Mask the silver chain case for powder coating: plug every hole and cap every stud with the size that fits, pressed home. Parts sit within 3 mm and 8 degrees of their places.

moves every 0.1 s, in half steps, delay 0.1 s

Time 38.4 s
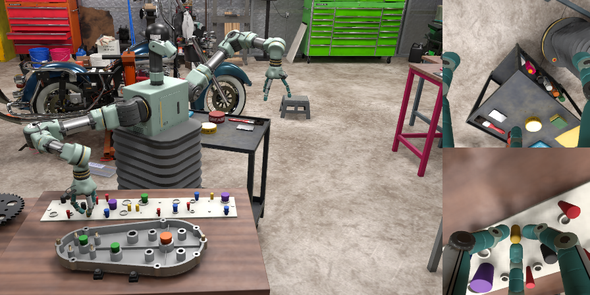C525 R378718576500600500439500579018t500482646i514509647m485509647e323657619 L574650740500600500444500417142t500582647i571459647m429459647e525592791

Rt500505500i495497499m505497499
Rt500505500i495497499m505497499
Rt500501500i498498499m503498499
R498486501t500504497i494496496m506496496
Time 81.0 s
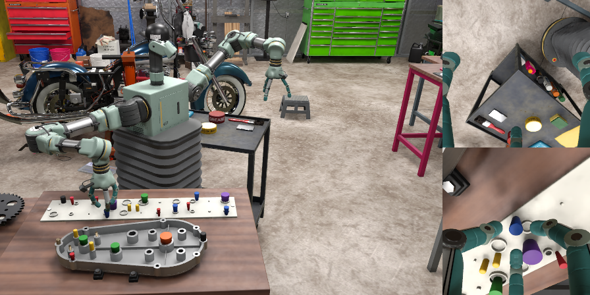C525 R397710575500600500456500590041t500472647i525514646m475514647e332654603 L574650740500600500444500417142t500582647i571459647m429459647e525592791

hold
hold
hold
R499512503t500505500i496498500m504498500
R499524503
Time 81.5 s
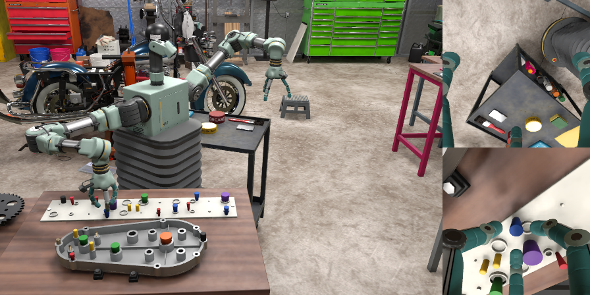C525 R397711575500600500456500590041t500472647i525514646m475514647e332654603 L574650740500600500444500417142t500582647i571459647m429459647e525592791

R499530503t500505500i496498500m504497500
R498524501t500505500i496498500m504497500
Rt500505500i496498500m504497500
Rt500505500i496498500m505498500
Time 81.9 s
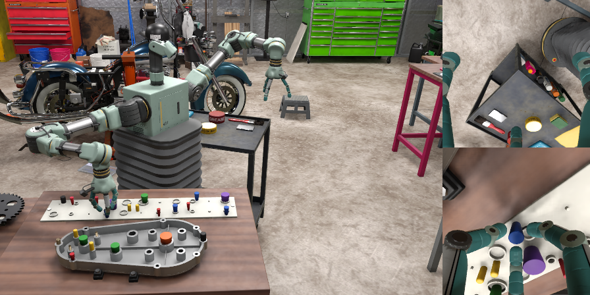C525 R397716575500600500456500590029t500479647i520511647m480511647e332655603 L574650740500600500444500417142t500582647i571459647m429459647e525592791

Rt500505500i496498500m505498500
R499496503t500505500i496498500m505498500
R499486503t500505500i496498500m505497500
R502472499t500505500i496497500m505497500
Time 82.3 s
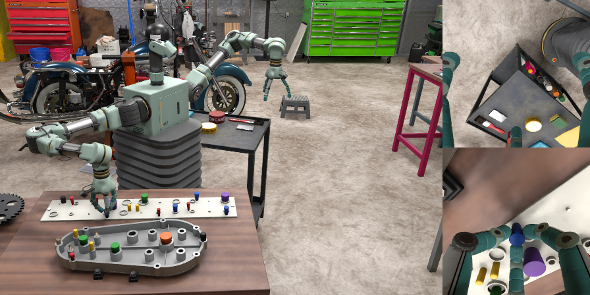C525 R397716575500600500456500590018t500484647i516509647m485509647e332655603 L574650740500600500444500417142t500582647i571459647m429459647e525592791

R513454484t500502499i498499499m503498498
R528442466500498500500t500505497i494496496m507495495
R549442441t500507496i491495495m509494494e556484437
R565450423500496500500e570486425
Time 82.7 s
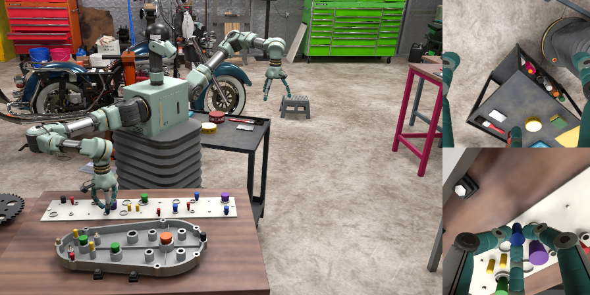C525 R400708571500600500456500590016t500485647i515508646m486508647e334653600 L574649740500600500444500417142t500582647i571459647m429459647e525592791

R576462410
R581472406t500504498i495498498m505497498
R581482406500498500500
R581490406
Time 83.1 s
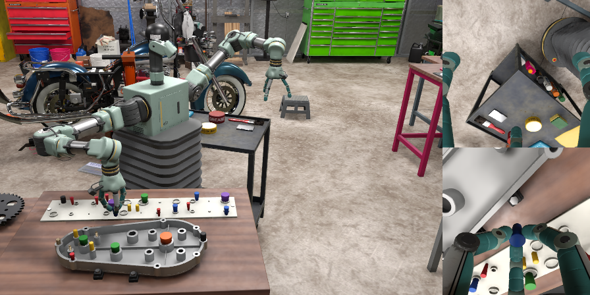C525 R413702556500600501455499589015t500486647i515508646m486508646e347650587 L574650740500600500444500417142t500582647i571459647m429459647e525592791

R579494407498496501500i494497497m506497497
R580496404t500505498i493496497m507496497
R580496404497496499500i494497497m507497497
R582498404i493497497
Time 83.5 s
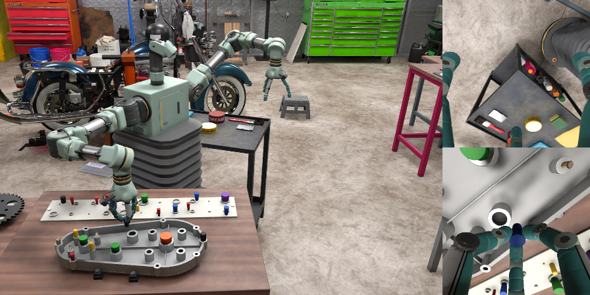C525 R427702539499600501453499588015t500486646i515508646m486508647e364646576 L574650740500600500444500417142t500582647i571459647m429459647e524592791

R582498404497496499500t500506497i492496496m508496496
R581498406
R573496414
R562496426498498501500
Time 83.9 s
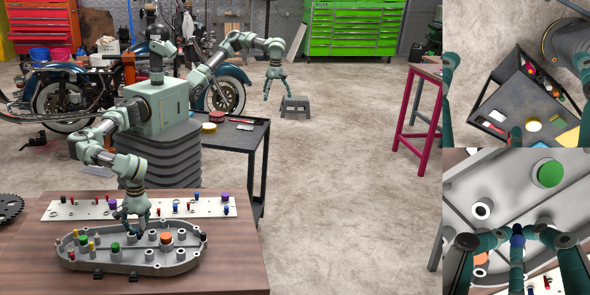C525 R441702522500600501451499587015t500486646i514508646m487508646e385644569 L574650740500600500444500417142t500582647i571459647m429459647e524592791

R543502448
R525508469
Rt500505498i493497497m507496497
Rt500504498i495497497m506497497
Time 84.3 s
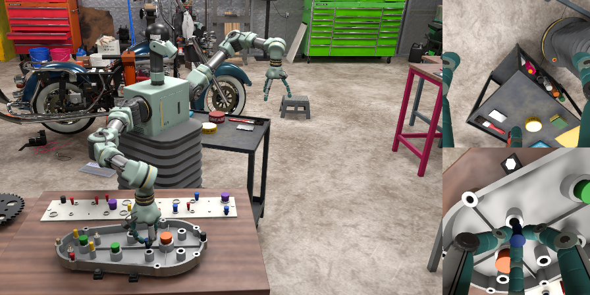C525 R449703512499600501450499587015t500486646i514508646m487508646e403644566 L574650740500600500444500417142t500582647i571459647m429459647e524592791

hold
hold
hold
hold
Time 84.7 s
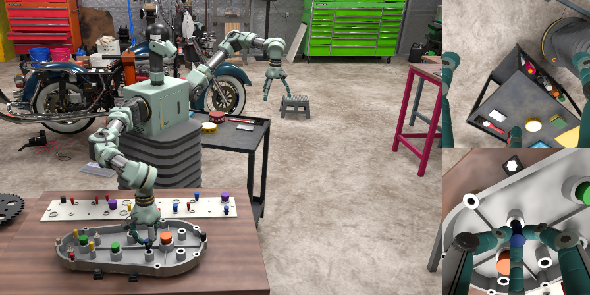C525 R449703512500600500450500587015t500486646i515508646m487508646e403644566 L574649740500600500444500417142t500582647i571459647m429459647e524592791

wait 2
R500496504
hold
Ri494498498
hold
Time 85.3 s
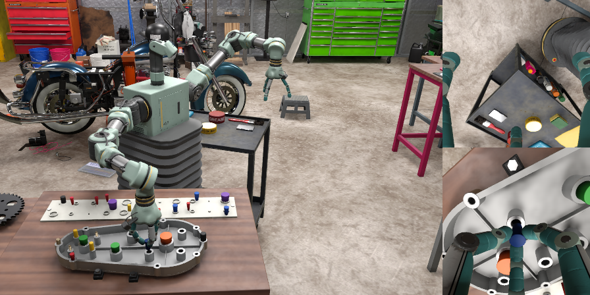C525 R449703512500600500450500587015t500486646i515508646m487508646e403644566 L574650740500600500444500417142t500582647i571459647m429459647e524592791

hold
R501500502
R503504501
R503506501
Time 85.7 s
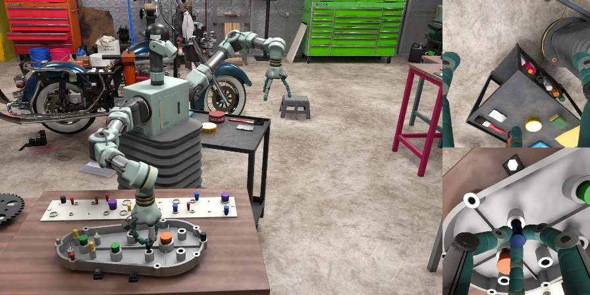C525 R449703512500600500451500587015t500486646i515509646m487508646e403644566 L574650740500600500444500417142t500582647i571459647m429459647e524592791

R501508502
R499512503
R499516503
hold
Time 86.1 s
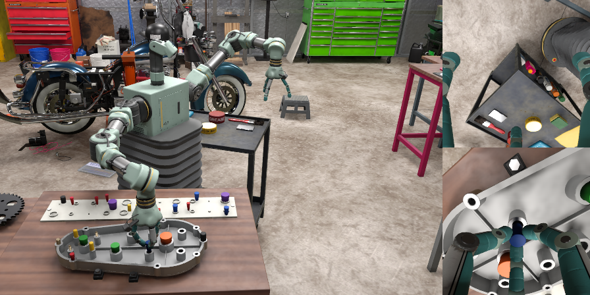C525 R450705512499600500450500587015t500486646i515509646m487508646e404645566 L574650740500600500444500417142t500582647i571459647m429459647e524592791

R499504503
hold
hold
hold
R497508503t500508496i488494494m512494494
